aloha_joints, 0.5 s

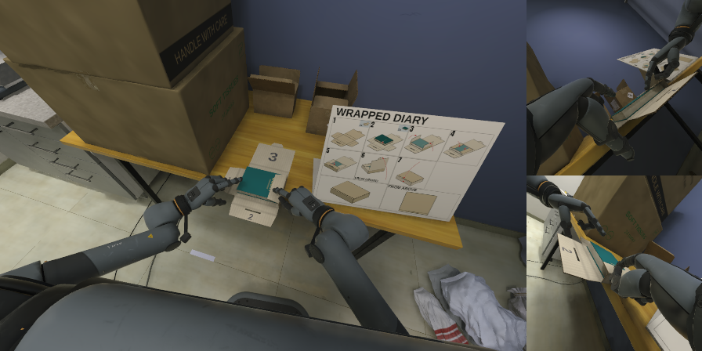R joints -15 24 -37 126 15 -36 -7, 439 -23 756, 34 30 -89, 65 61 45, 0, tips 35 77 94, 30 110 121, 6 41 64, -13 38 59. L joints -10 64 -42 112 32 32 7, 457 175 772, 57 -59 -58, -40 41 -82, 71, tips 17 13 122, 29 -105 124, 6 -44 75, -13 -40 67. Torso joints 584. Base. Head 9 53. Camera 122 11 1330, 59 9 -80, 15 -99 0
[-0.179, 1.121, -0.730, 1.960, 0.554, 0.566, 0.120, 0.74, 0.017, 0.013, 0.122, 0.029, -0.105, 0.124, 0.006, -0.044, 0.075, -0.013, -0.040, 0.067, -0.269, 0.412, -0.638, 2.203, 0.270, -0.626, -0.116, 0.00, 0.035, 0.077, 0.094, 0.030, 0.110, 0.121, 0.006, 0.041, 0.064, -0.013, 0.038, 0.059, 0.584, 0.000, 0.000, 0.000, 0.151, 0.930]

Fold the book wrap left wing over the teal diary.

[-0.107, 1.077, -0.755, 1.916, 0.552, 0.533, 0.137, 0.74, 0.017, 0.013, 0.122, 0.029, -0.105, 0.124, 0.006, -0.044, 0.075, -0.013, -0.040, 0.067, -0.262, 0.405, -0.641, 2.193, 0.259, -0.648, -0.113, 0.00, 0.035, 0.077, 0.094, 0.029, 0.103, 0.123, 0.006, 0.041, 0.064, -0.013, 0.037, 0.060, 0.584, 0.000, 0.000, 0.000, 0.150, 0.930]
